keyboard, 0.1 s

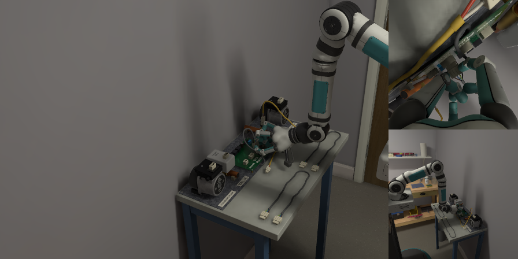R 166 963 1431, -80 45 41, -36 -89 28, 39, tips 0 28 100, 22 -1 140, 16 22 108, -16 22 108, -17 -1 141. Base. Camera 1010, -5 52 85, 100 9 0

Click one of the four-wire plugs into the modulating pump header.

> d1 f3 s1
